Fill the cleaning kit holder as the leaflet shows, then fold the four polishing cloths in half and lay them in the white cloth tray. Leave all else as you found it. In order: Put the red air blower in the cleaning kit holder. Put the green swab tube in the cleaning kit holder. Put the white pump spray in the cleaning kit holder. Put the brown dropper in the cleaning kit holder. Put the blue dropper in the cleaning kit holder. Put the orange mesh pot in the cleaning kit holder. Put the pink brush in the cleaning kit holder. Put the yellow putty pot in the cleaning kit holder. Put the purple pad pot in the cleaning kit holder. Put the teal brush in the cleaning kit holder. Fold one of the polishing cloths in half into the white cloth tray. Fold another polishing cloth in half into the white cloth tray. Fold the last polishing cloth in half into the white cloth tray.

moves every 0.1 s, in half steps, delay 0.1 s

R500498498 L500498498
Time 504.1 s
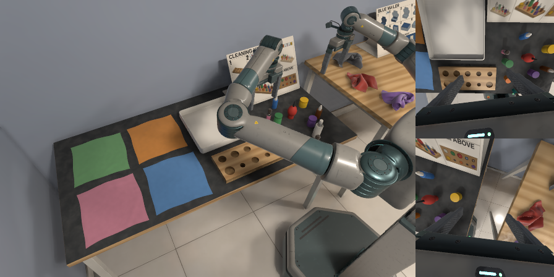C548 R657701553500600500583500556128e732669532 L556693479500600500583500556128e518648406

L506500500
L512502505500502500492e507494512
L527506515e513484521
L539510524500504500490e520470529
L558514535500506500500e529472544
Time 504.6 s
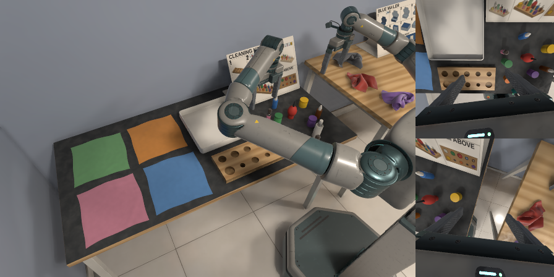C548 R657701553500600500583500556128e732669532 L557693480500600500583500556120e518647407

L575518546500508500489e540484564
L589524557502510500500e548496577
L602528566502510500488
L610530572502510500500
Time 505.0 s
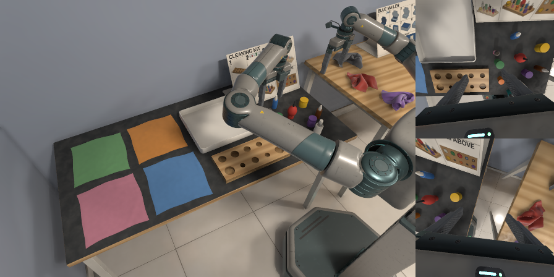C548 R657701553500600500583500556128e732669532 L570697488500600499585500552087e526643419

L614530572500512500489
L614534572500512500500
L614536572502512500496
L606548566502510500500
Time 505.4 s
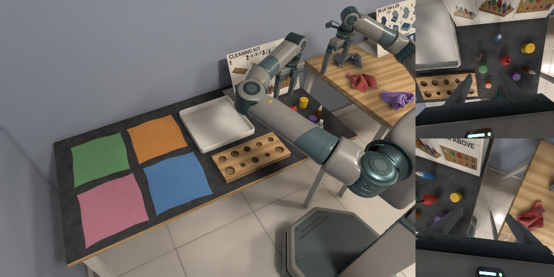C548 R657701553500600500583500556128e732669532 L587702500500600499588501547072e538645435

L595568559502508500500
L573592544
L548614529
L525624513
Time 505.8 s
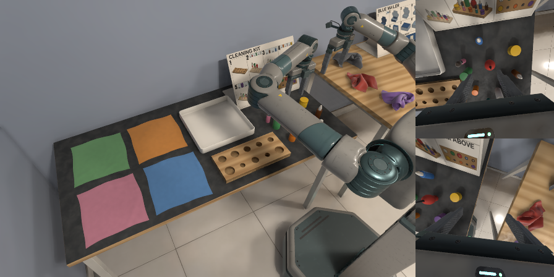C548 R657701553500600500583500556128e732669532 L602713509499600499590501543072e549653445

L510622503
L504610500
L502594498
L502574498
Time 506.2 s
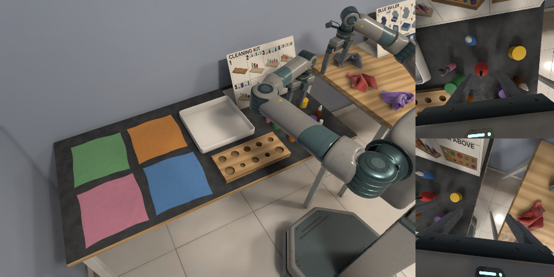C548 R657701553500600500583500556128e731669532 L604730511500600499590501543072e549661446

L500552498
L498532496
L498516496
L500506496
